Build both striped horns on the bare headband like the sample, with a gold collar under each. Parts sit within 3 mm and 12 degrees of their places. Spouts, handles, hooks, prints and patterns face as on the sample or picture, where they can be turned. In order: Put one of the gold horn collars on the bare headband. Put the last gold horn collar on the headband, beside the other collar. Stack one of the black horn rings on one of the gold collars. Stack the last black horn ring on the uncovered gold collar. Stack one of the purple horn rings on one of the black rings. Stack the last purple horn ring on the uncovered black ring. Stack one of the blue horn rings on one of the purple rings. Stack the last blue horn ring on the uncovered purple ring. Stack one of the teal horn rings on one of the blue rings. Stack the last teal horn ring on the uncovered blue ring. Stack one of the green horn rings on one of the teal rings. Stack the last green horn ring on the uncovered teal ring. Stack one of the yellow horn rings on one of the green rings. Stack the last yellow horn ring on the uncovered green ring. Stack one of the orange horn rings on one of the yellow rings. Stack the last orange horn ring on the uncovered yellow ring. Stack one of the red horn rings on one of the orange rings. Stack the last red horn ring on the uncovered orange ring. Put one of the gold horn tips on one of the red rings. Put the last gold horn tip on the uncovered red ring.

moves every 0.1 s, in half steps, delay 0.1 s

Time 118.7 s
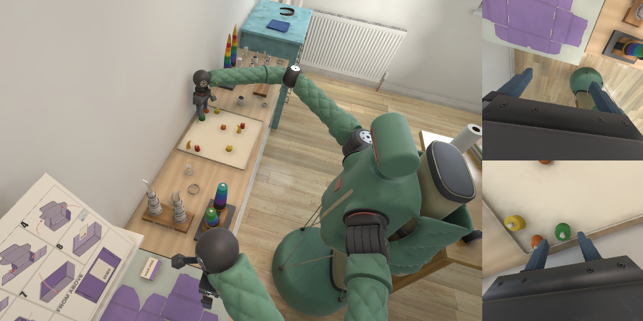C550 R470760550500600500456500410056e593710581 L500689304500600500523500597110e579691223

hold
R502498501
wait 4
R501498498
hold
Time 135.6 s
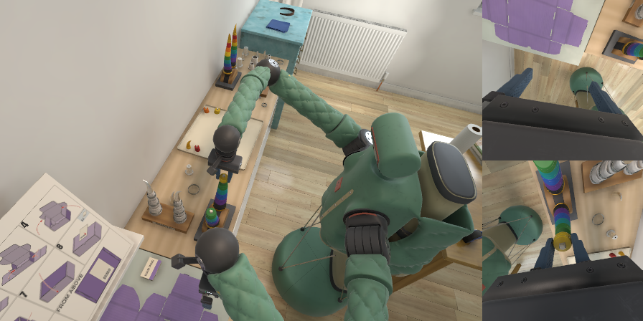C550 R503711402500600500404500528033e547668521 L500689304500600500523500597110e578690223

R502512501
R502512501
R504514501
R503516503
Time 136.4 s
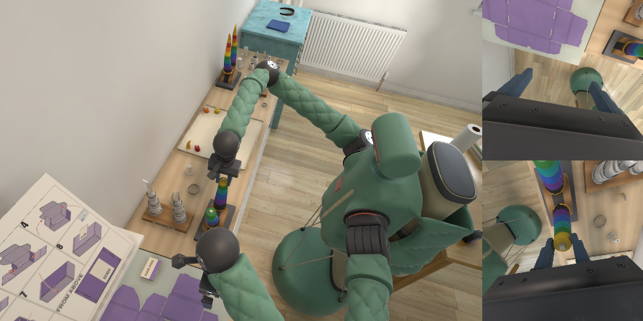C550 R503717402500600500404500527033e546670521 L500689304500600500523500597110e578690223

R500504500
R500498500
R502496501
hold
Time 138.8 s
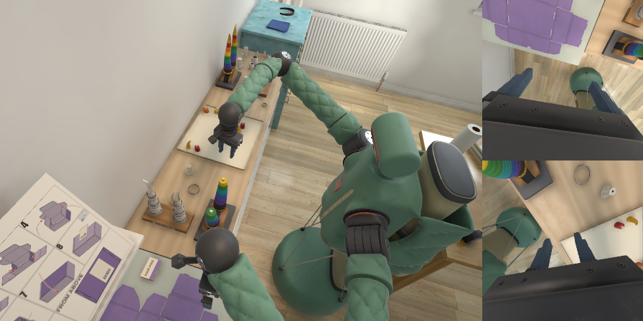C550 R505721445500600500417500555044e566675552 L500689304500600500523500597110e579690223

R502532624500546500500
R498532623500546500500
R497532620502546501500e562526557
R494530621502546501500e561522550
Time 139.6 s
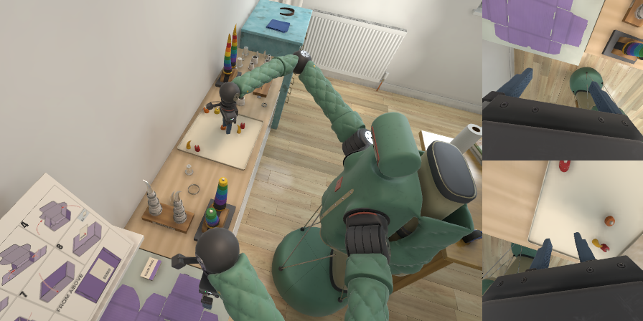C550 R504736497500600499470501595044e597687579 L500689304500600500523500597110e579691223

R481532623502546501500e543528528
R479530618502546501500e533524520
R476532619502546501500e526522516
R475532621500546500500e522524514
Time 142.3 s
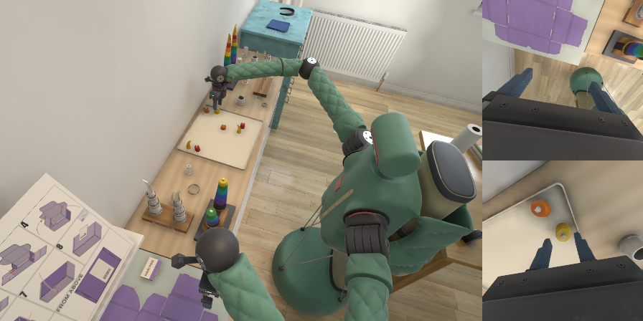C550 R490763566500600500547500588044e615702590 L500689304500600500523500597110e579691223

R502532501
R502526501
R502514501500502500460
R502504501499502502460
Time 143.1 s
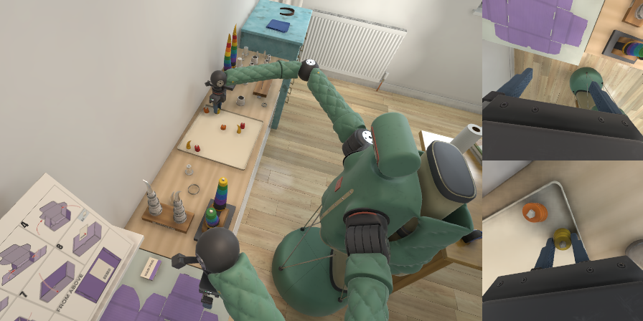C550 R490769566500600500548500588032e614704590 L500689304500600500523500597110e579691223

R500464487
R499450455
R500446423500496500500e473474486
R497446397500490500500
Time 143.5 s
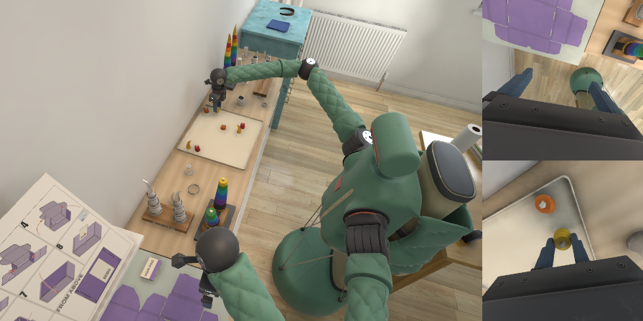C550 R490762560500600500548500588032e614702590 L500689304500600500523500597110e579691223

R495450383500484500500
R495458377500476500500
R497460378500470500500
R497462378500464500500e438474465
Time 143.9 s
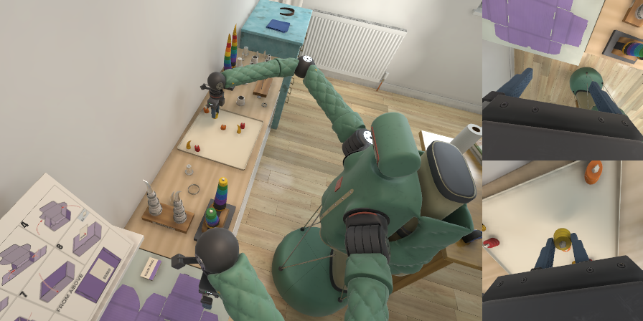C550 R488753535500600500535500594032e606697586 L500689304500600500523500597110e579691223

R497460378498462499500
R497460380498462499500
R497462378498460499500
R497462378500460500500e429478449
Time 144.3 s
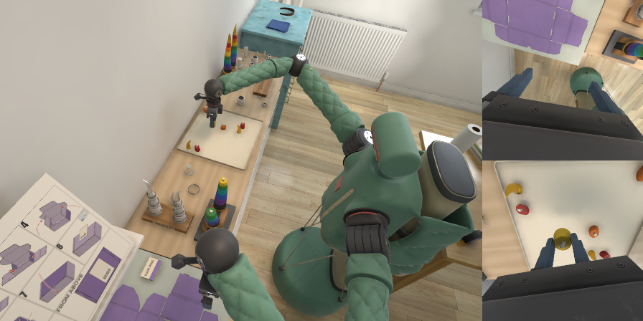C550 R486745509500600500507500600032e594691579 L500689304500600500523500597110e579691223

R497460378500460500500e429474444
R497460378497460501500e428476440
R497460378497462501500
R499460379500462500500
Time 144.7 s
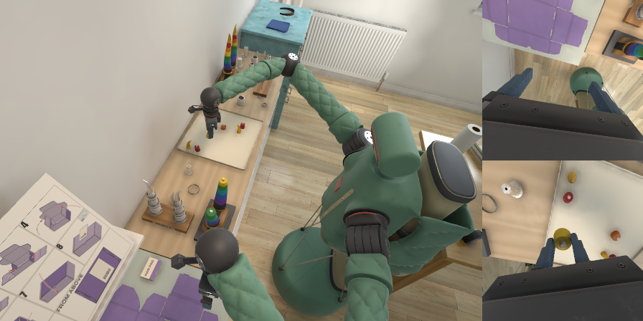C550 R485737482500600500478500597032e581686569 L500689304500600500523500597110e579691223

R501460379500460500500
R501460379498460499500e432480424
R502460377498460499500
R504460378499462502500
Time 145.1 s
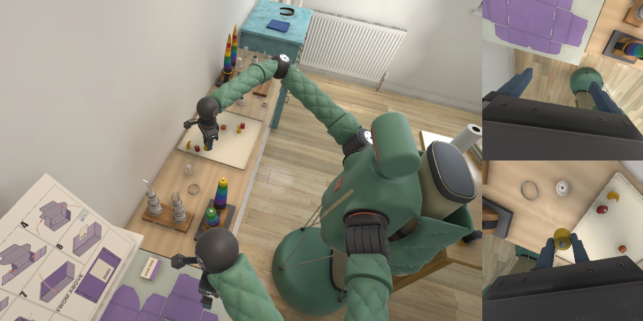C550 R484729456501600500451500587032e567681555 L500689304500600500523500597110e579691223

R506460377499460502500
R508460377500460500500
R509460380498462499500e443482405
R513462381498462499500
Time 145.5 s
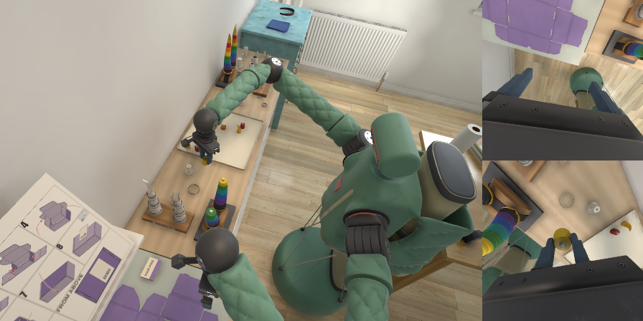C550 R484721429500600501427500569032e554676538 L500689304500600500523500597110e578690223

R518460381499462502500
R523460378499460502500
R525460379500462500500
R528464382500468500500
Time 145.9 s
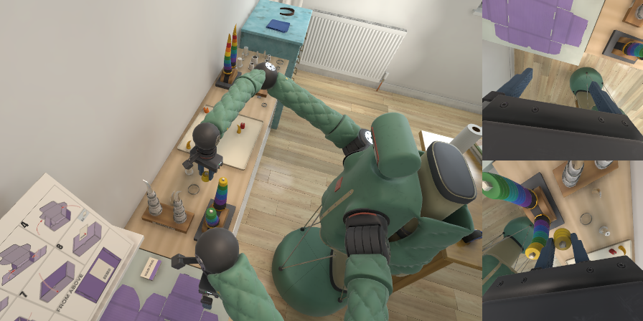C550 R487713403500600500411500545032e544671519 L500689304500600500523500597110e578690223

R528466387498474499500e471486398
R527472401498482499500
R526478411499490502500
R519490437499496502500
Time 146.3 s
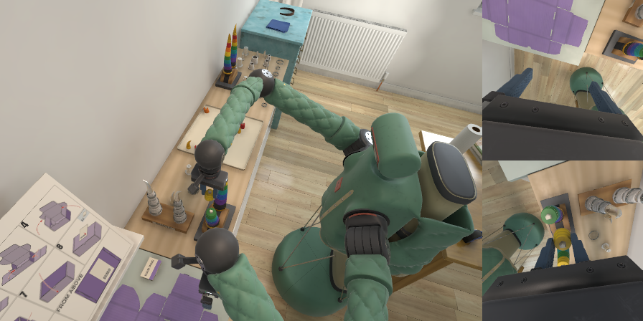C550 R492707378500600501404500529032e538666495 L500689304500600500523500597110e578690223

R513504458
R506514483
R504516495
hold
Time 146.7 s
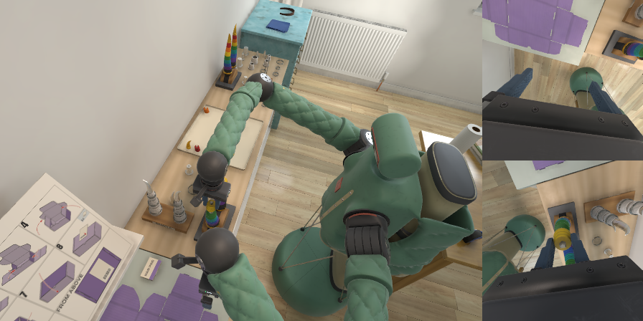C550 R494709372500600500404500528032e537667490 L500689304500600500523500597110e578690224

hold
hold
R502498501
R501498503
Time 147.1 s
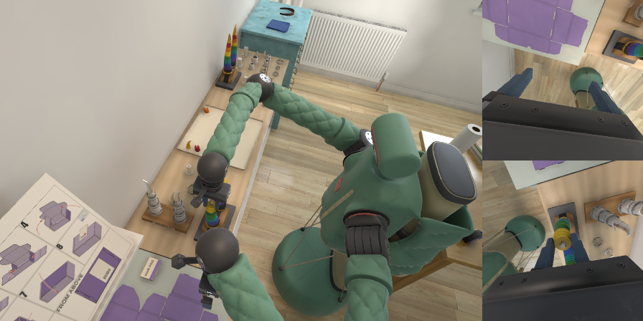C550 R494709372500600500404500528032e536667490 L500689304500600500523500597110e578690223

R502498505
hold
hold
hold
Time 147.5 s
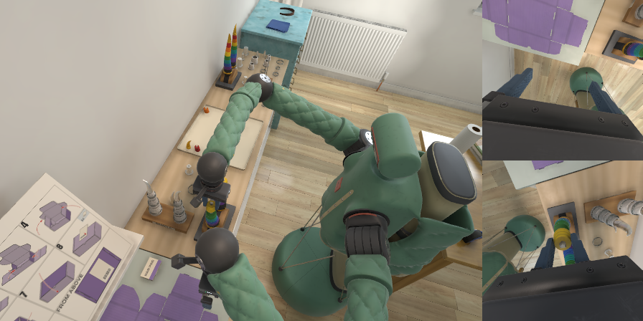C550 R494710372500600500404500528032e536668491 L500689304500600500523500597110e578690223

R504504499
R504510499
R504514501
R503512503
R504514501
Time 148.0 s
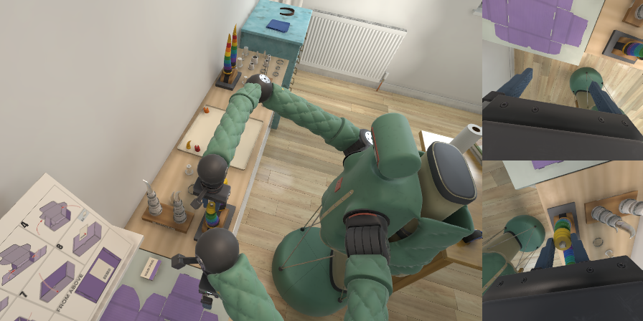C550 R494712372500600500404500528032e536669491 L500689304500600500523500597110e578690223

R504516501
R504518501
R501520503
R501516503
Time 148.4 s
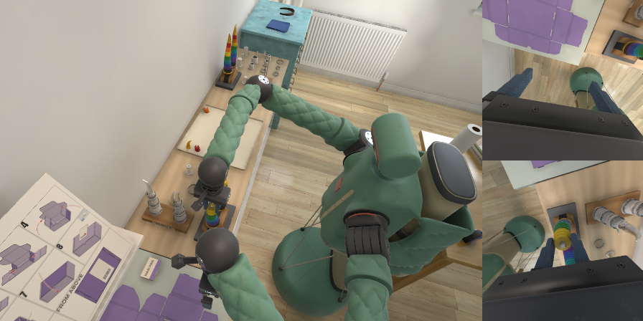C550 R494715372500600500404500528032e535670491 L500689304500600500523500597110e578690223

hold
R503506503
R503500503
R503498503
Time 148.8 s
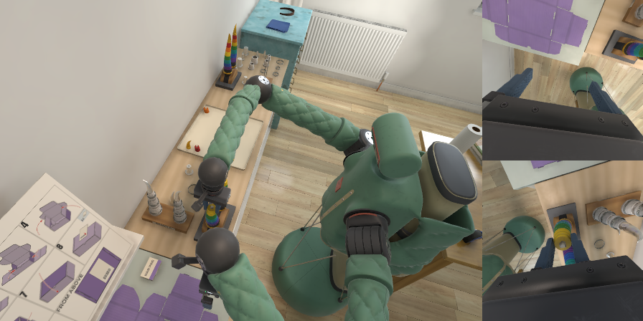C550 R494715372500600500404500528032e535671491 L500689304500600500523500597110e578690223

hold
R504498501
hold
R504498501500500500517
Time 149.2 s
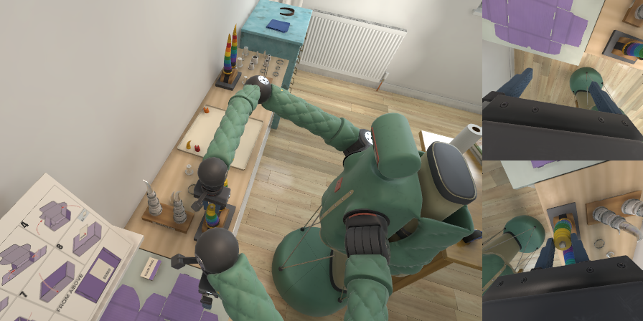C550 R494715372500600500404500528032e535670491 L500689304500600500523500597110e578690223

hold
hold
hold
R501494503
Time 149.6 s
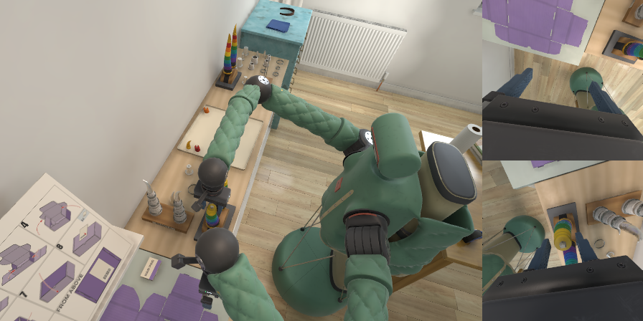C550 R494716372500600500404500528049e535670491 L500689304500600500523500597110e578690223

R501478503
R502460507
R504450531
R505450562
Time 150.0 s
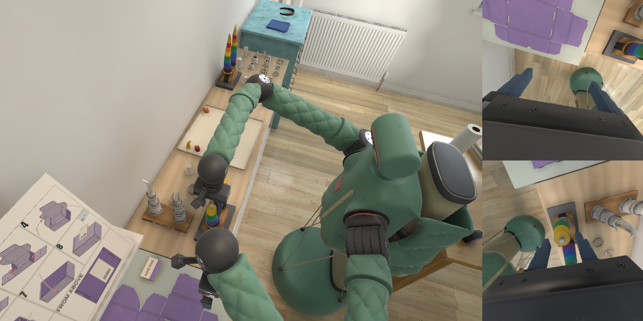C550 R494711373500600500404500528049e536669491 L500689304500600500523500597110e578690223

R505462598500498500500
R504480618500496500500e525506590
R504498629500492500500e529518602
R507508628500488500500e530528600
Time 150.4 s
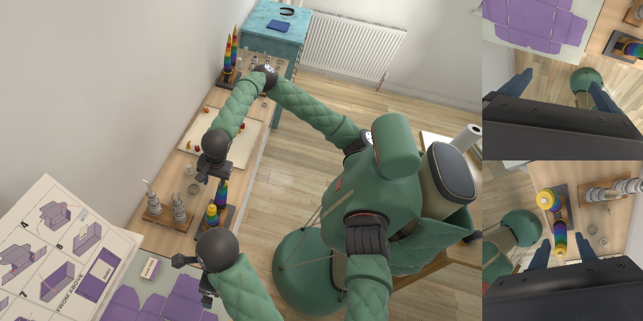C550 R495705394500600500403500526049e541667507 L500689304500600500523500597110e578690224

R505518627500486500500e532536599
R505522623501486498500e534538593
R505530627501486498500e537544592
R506532624500484500500e540546589
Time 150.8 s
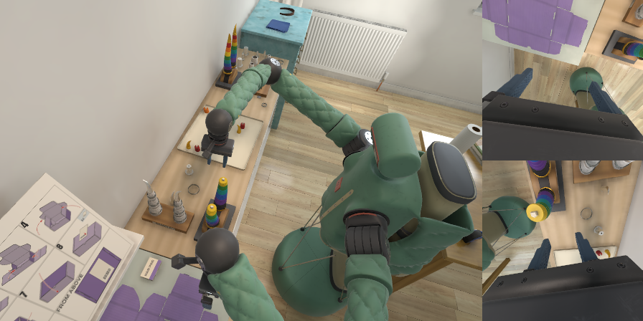C550 R496709420500600500401500516049e550673530 L500689304500600500523500597110e578690223

R506534625500484500500e547546589
R505536621500486500500e548542579
R505538623502486501500
R504540618502484501500
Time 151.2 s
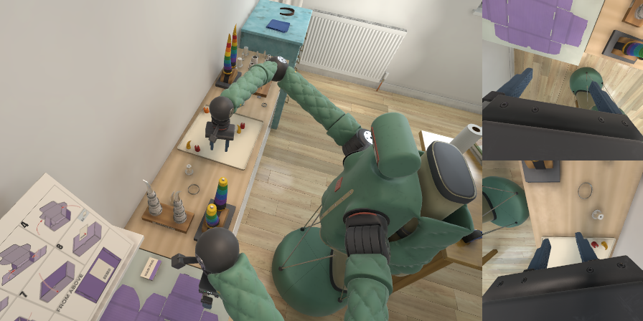C550 R497717447500600499400500505049e562681551 L500689304500600500523500597110e578690223

R505542623500484500500
R505542623500486500500
R506542619500486500500e561538560
R504542618503486499500e562534557
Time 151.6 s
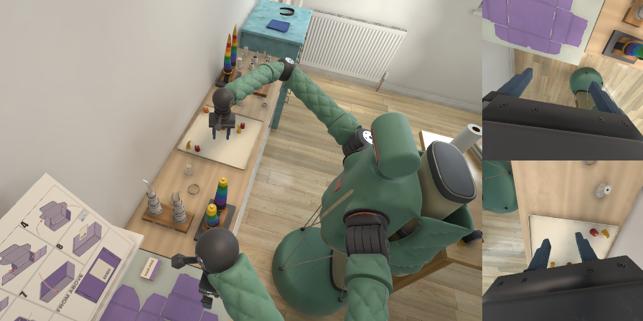C550 R498727472500600499400500494049e576691567 L500689304500600500523500597110e578691223

R505544621502484501500e564536553
R505546621500484500500
R504544618500486500500
R504546618500486500500
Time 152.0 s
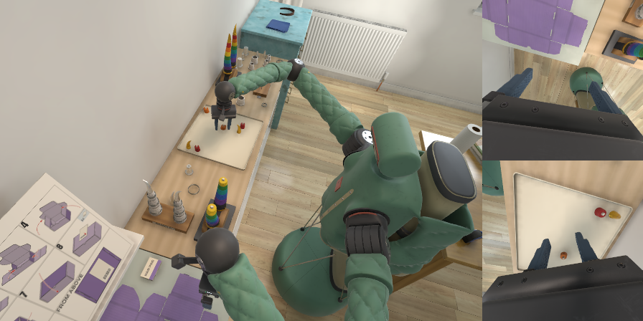C550 R499737498500600500402500482049e592698579 L500689304500600500523500597110e579691223

R503548620500486500500e558528534
R505550615500488500500
R506552602502492501500
R504556584
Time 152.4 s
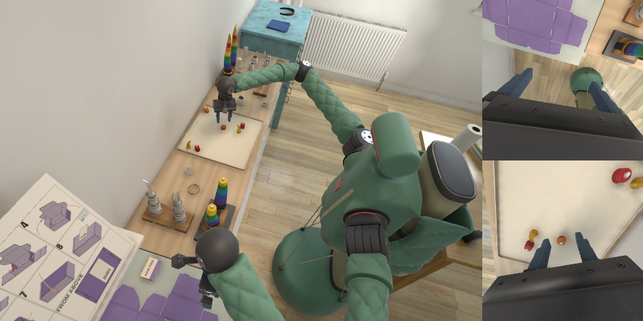C550 R500747522500600499404500473049e606705587 L500689304500600500523500597110e579691223

R503554556
R502548535
R502534513
R502522505
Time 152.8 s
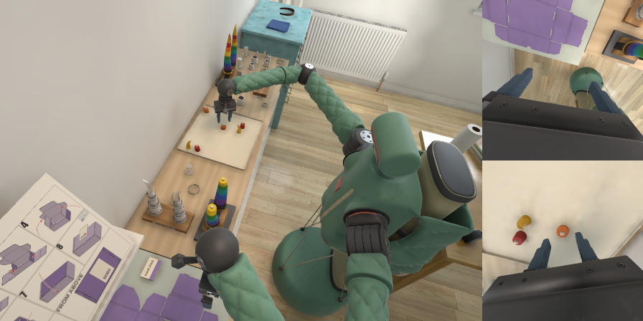C550 R501759533500600500404500472049e613710590 L500689304500600500523500597110e579691223

hold
R502502501
hold
hold
R502512501500496500500
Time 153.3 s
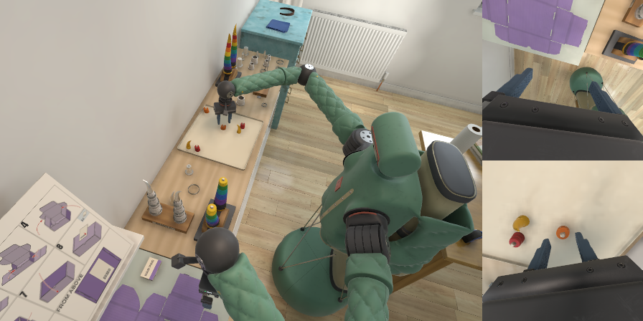C550 R501761533500600500404500473049e613712590 L500689304500600500523500597110e579691223

R500526500500492500500
R500536500
R502536501e492510497
R504530501500498500500e492506497
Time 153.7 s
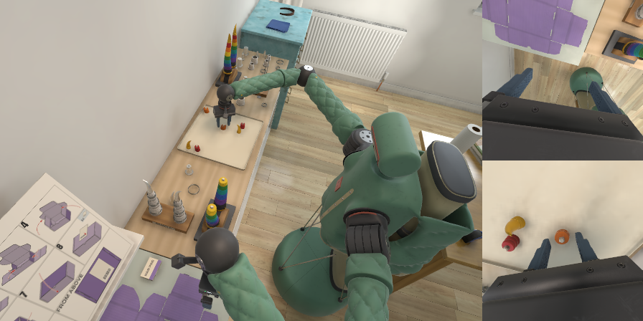C550 R500767533500600500405500469049e613713590 L500689304500600500523500597110e579691223

R502518501500498500460
R502506501499500502460
R502502501499500502460
hold
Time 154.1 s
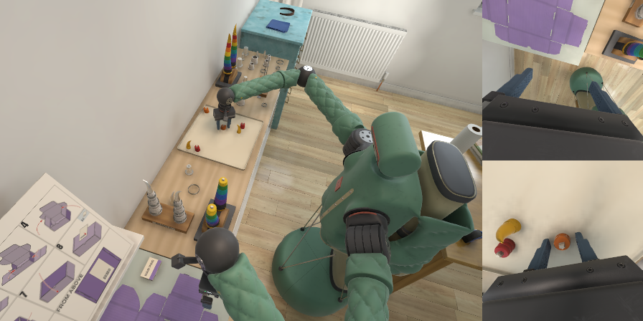C550 R501771533500600500405500469049e613714590 L500689304500600500523500597110e579691223

R502498501500500500460
R502496501500500500490
R503494499500500500490
R503480497500500500490
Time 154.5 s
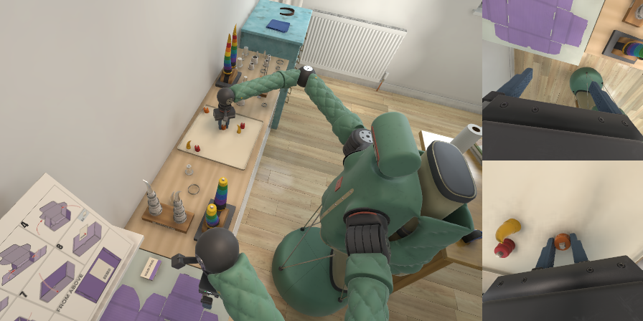C550 R500771533500600500405500468029e613714590 L500689304500600500523500597110e579691223

R502462488
R504444461
R504436431500502500500
R504434406500506500500
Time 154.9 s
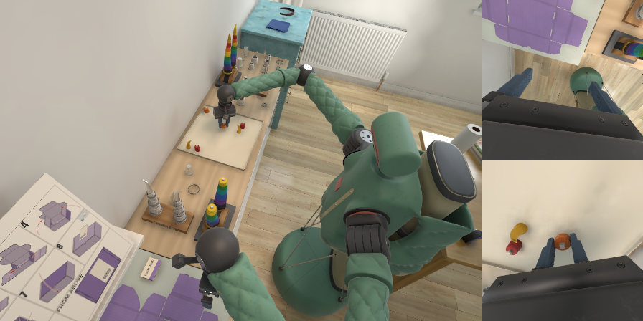C550 R501763527500600500405500468029e612712590 L500689304500600500523500597110e579691223

R505434391498510499500e435470468
R507438388498514499500e434468465
R505438387500518500500e428468459
R505440385500518500500e426472456
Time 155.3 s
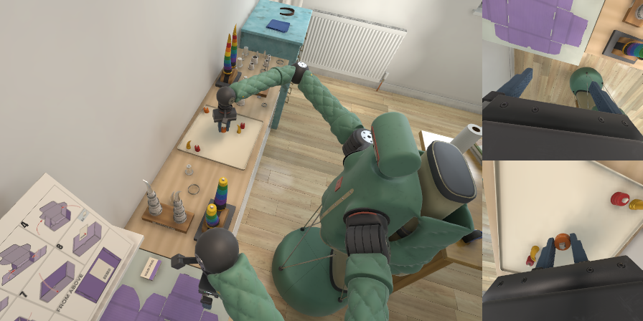C550 R501750504500600500403500477029e601706585 L500689304500600500523500597110e579691223

R507442388500518500500e426472452
R507444388498518499500e427468448
R507442388498518499500
R507442388500518500500
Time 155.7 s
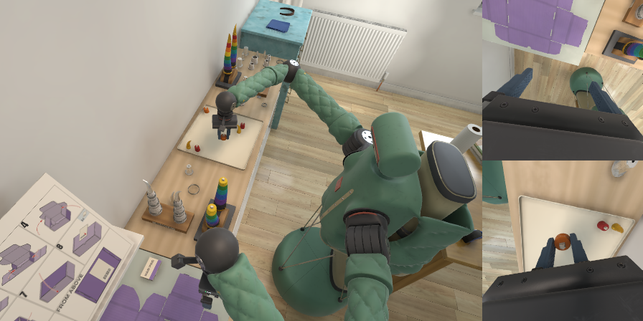C550 R501738479500600500400500490029e586699575 L500689304500600500523500597110e578691223

R507442388500518500500
R507442388500518500500e428458427
R507440388497518501500e432456422
R507440388497520501500e436456419
